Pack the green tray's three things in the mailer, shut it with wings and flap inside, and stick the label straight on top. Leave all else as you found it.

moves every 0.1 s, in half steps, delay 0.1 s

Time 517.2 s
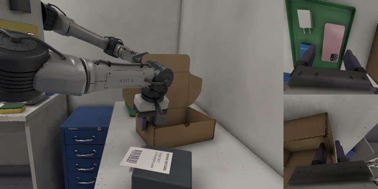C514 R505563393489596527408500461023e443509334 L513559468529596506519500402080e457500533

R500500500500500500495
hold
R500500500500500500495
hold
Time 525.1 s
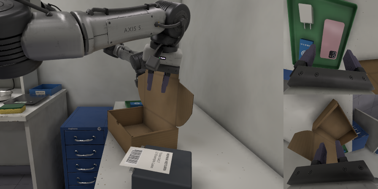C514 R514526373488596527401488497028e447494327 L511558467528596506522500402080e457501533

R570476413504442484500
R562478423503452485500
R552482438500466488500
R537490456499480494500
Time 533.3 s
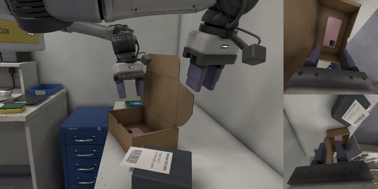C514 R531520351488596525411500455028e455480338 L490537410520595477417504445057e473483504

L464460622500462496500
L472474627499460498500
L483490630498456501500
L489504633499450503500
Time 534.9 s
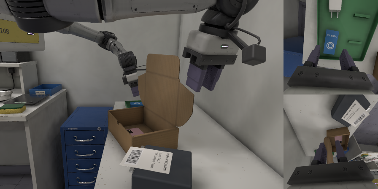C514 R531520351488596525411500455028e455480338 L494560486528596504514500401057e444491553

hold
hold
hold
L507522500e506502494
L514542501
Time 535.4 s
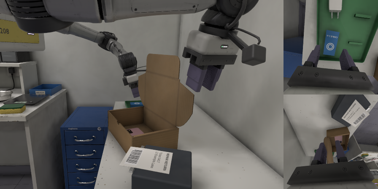C514 R531520351488596525411500455028e455480338 L494560486529596505514500401057e445491553

L519554501497498499500
L517554502
L511542503500500500500
L507526500
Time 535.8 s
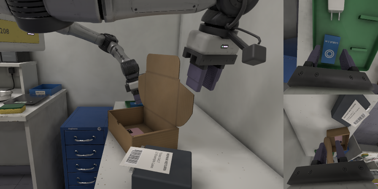C514 R531520351488596525411500455028e455480338 L497571487529596504515499401057e446495550

L504512500
hold
hold
L500500500500500500497
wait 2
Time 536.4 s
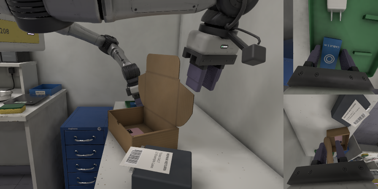C514 R531520351488596525411500455028e455480338 L498573487529596504515500401057e446496549

hold
hold
L500498500500500500497
hold
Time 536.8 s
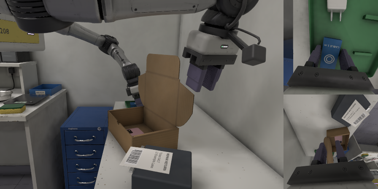C514 R531520351488596525411500455028e455480338 L498573487529596504515500401051e446496549

L500500500500500500497
hold
L500500500500500500497
hold
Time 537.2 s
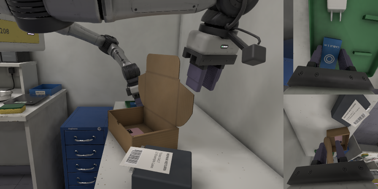C514 R531520351488596525411500455028e455480338 L498573487529596504515500401045e446496549

L500500500500500500497
hold
L500500500500500500497
hold
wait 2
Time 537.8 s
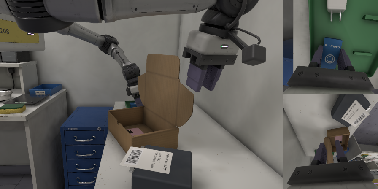C514 R531520351488596525411500455028e455480338 L498573487529596504515500401043e446496549

hold
L500480500
L497460499
L488446491499502498500
L474446478498506497500
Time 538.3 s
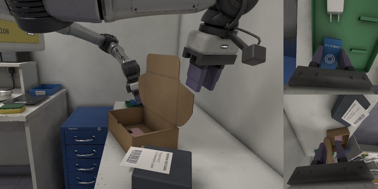C514 R531520351488596525411500455028e455480338 L497566486529596504514500401043e446493551

L452446449493524492500
L433448421490544487500
L433454400489558481500
L442462388491564477500
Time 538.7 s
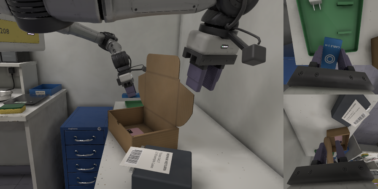C514 R531520351488596525411500455028e455480338 L485555471537592489487494401043e445492552

L458468379495566480500e541506455
L471472374499564482500e557502435
L490476372505562488500e568496414
L502482372511558496500
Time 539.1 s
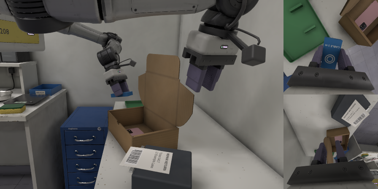C514 R531520351488596525411500455028e455480338 L478549446539587471443498418043e456493539

L516488373515556503500
L528494377518554508500
L540498385518548511500
L547504394515540514500
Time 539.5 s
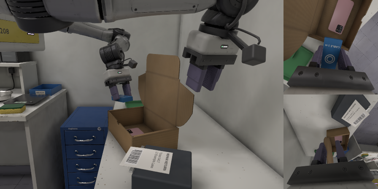C514 R531520351488596525411500455028e455480338 L484548420523592470416503445043e470487514

L548510412510526513500
L544514433508510509500
L530516460
L517516478
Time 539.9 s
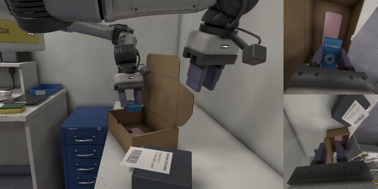C514 R531520351488596525411500455028e455480338 L492551405513596474410500455043e474486495

L509510495
L503504501500500500500
hold
hold
L500518500
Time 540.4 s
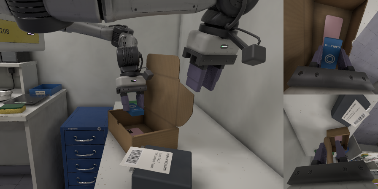C514 R531520351488596525411500455028e455480338 L493552404513596474410500455043e474487494

L500540500
L498560501
L498566501
L498564501
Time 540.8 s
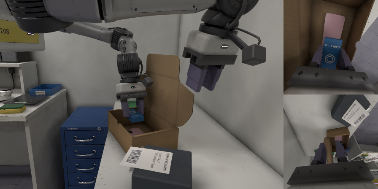C514 R531520351488596525411500455028e455480338 L493561404513596474411500455043e472494493

L500550500
L500532500
L501520502500500500511
hold
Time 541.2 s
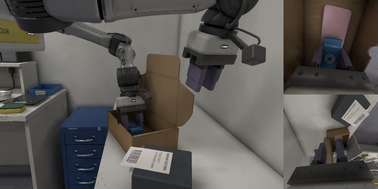C514 R531520351488596525411500455028e455480338 L493570404513596474410500455043e471498491

L500502500
hold
hold
hold
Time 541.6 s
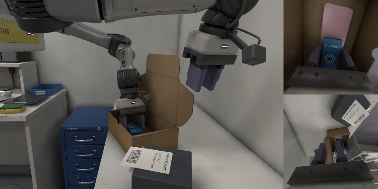C514 R531520351488596525411500455028e455480338 L493571404513596474410500455054e471498491

L501476502
L501450502500500500496
L496426505
L484416516500498500500
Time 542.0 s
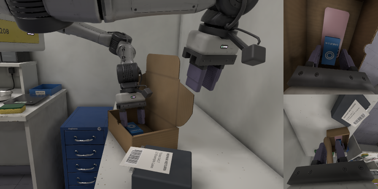C514 R531520351488596525411500455028e455480338 L493562405513596474410500455054e472494493

L462416545501488497500
L443428577502476496500
L443450605502460496500
L456466623500446496500
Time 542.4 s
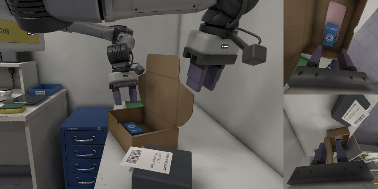C514 R531520351488596525411500455028e455480338 L483547419520595477419503441050e472485509

L480480634499440494500
L503490637497440495500
L527502635496440498500
L544508632497440499500
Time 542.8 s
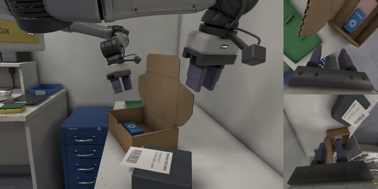C514 R531520351488596525411500455028e455480338 L483544446531594486451503413050e462484533

L562514623498440501500
L575518618497440502500
L585522610497438502500
L590524603498438501500e484496521
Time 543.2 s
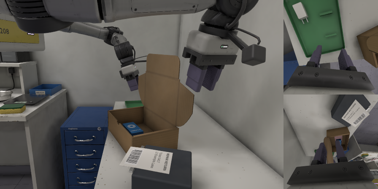C514 R531520351488596525411500455028e455480338 L498548471534594498493500400050e453484546

L595530593498442501500
L596534583500448500500
L585538567500464500500
L569538548500482500500
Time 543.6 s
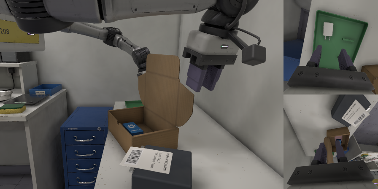C514 R531520351488596525411500455028e455480338 L517555489531595509529500404050e454486545

L547534529500494500500
L526526513
L511512503
L503504501
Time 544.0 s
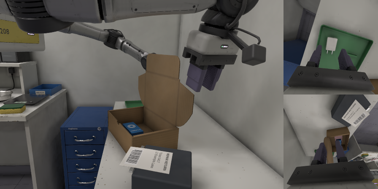C514 R531520351488596525411500455028e455480338 L524560493531595510532500405050e455488542

L502500499500500500500
hold
L499500498
L499504498
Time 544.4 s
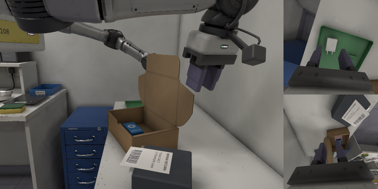C514 R531520351488596525411500455028e455480338 L524560493531595510532500405050e455488542

L506520499
L513540499
L519552501
L518550503502500499500
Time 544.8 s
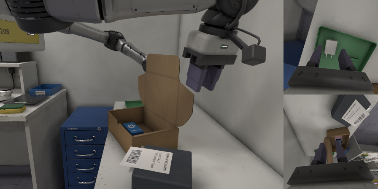C514 R531520351488596525411500455028e455480338 L527567493531595510532500405050e456492539

L512538505
L506524503
L503512501
hold
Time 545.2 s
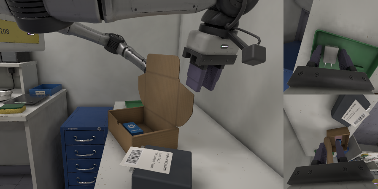C514 R531520351488596525411500455028e455480338 L528573494531594511532500405050e457495536

hold
L500500500500500500475
hold
hold
hold
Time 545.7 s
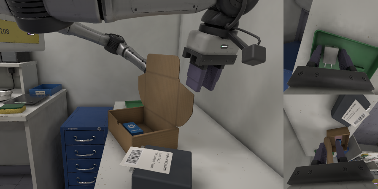C514 R531520351488596525411500455028e455480338 L529573494531594511532500405043e457495536

hold
hold
hold
hold
L500478500
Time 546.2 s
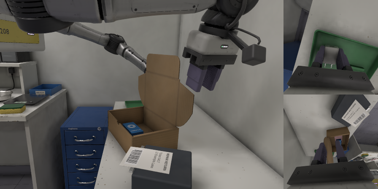C514 R531520351488596525411500455028e455480338 L529573494531594511532500405035e457495536

L497454499
L484432493497498499500
L463426480494498497500
L434430462486496492500e472466548
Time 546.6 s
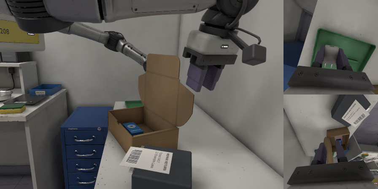C514 R531520351488596525411500455028e455480338 L525561492532594509533498405035e455490542

L412440447477492488500
L402452434470490485500
L400462426467488482500
L404470417466488481500
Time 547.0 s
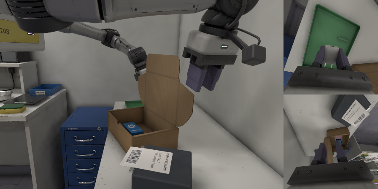C514 R531520351488596525411500455028e455480338 L506550479542590494537477410035e448487551

L407474411466490481500
L413478402473506481500
L421482395483526478500
L433488388497552474500
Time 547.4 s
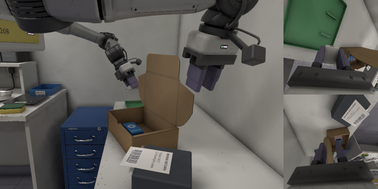C514 R531520351488596525411500455028e455480338 L487545459554580475529455416035e446494550

L443492385510572469500e540514449
L458494383520582467500
L471498383528582468500
L487504385532582472500
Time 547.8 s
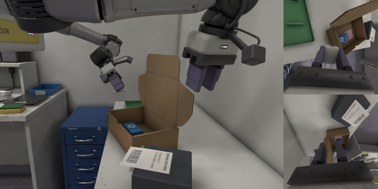C514 R531520351488596525411500455028e455480338 L478544435552573455470466411035e457496536

L499506387535582473500
L515508394537580476500
L528512396537576483500
L544516396537556500500
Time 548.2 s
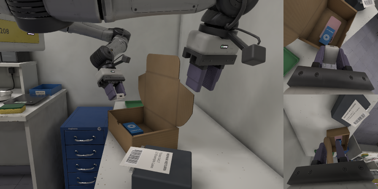C514 R531520351488596525411500455028e455480338 L480546412536578449421496438035e471484513

L557516398537534511500
L568516403535518517500
L573516411530512515500e504480359
L571516427521508513500
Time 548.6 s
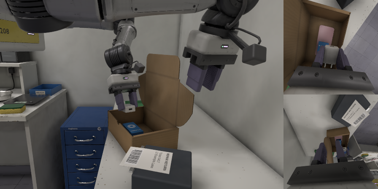C514 R531520351488596525411500455028e455480338 L493549392520592465411501453035e476472481

L560514444515504510500
L546512464507502505500
L530510480
L516508495501500502500
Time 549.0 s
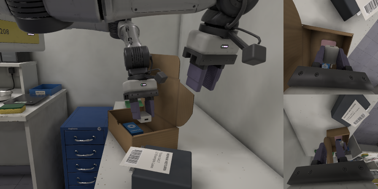C514 R531520351488596525411500455028e455480338 L503552382515594471410500456035e474477468

L504504500
hold
hold
L501518502
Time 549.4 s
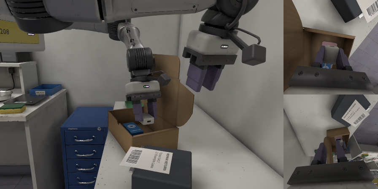C514 R531520351488596525411500455028e455480338 L504552382514595471410500456035e474478468

L501538502
L501558502
L500566500499500498500e489538485
L500562500
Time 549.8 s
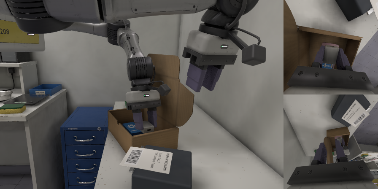C514 R531520351488596525411500455028e455480338 L504563382514595471410500456035e472485466

L500548500
L501532502
L500520500502500499511
hold
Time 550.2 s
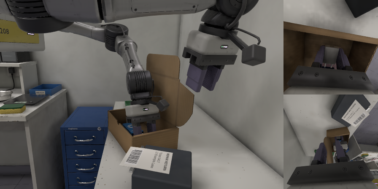C514 R531520351488596525411500455028e455480338 L504571382515595471410500456035e470490464

L500502500500500500500
hold
L501500502
hold
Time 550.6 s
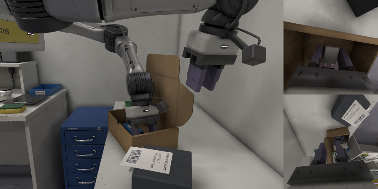C514 R531520351488596525411500455028e455480338 L504571383515595471410500456046e470490464

hold
hold
hold
R503498521496500498500 L500478500
R507498544493500495500 L500454500500500500540
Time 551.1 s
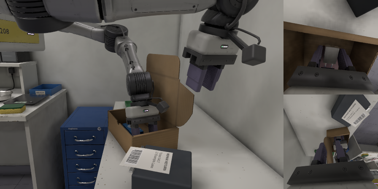C514 R531520351488596524411500455028e455480338 L504571382515595471410500456046e471489464

R510502566496500498500 L496424505500498500540e517444522
R511506575503500501500 L487408514500498500540e521426532
R508508562505500504500 L470398531502498499540e520412555
R504510539504502502500 L452402553501494502540e518410571
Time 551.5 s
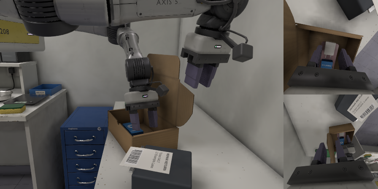C514 R533521365489597523411501455028e458481346 L502554384515594471411501455057e475475471

R501508518 L440412572497482506532
L436422581492470509500
L438434593486460515500
L445440601483454519500
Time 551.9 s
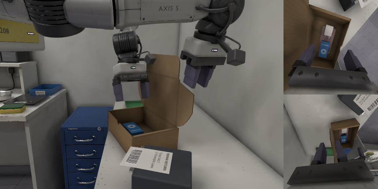C514 R534522368488596524410500456028e458481347 L490536399516594470419495442093e476460492

L454450612481452523500
L463460616480452525500e466486645
L481472622479456528500e452498645
L497484627479458528500e439510646
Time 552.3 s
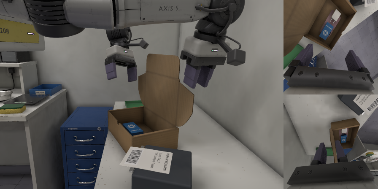C514 R534522368488596524410500456028e458481347 L481526422513591462445474421094e469457521

L518498626478460529500
R500500500 L535510621479464531500
L556526609480466533500
L566534594482468533500
